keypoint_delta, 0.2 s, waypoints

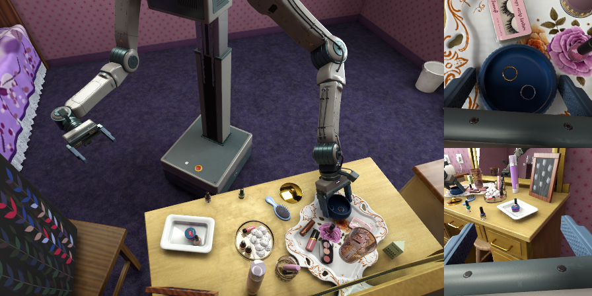R -437 714 596, 77 10 -63, -64 0 -77, 106. L 399 867 453, 30 82 -49, -86 0 -52, 103. Camera 1655, -1 77 64, 100 1 0

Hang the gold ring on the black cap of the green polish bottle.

R500500500 L501488497501504503495507512
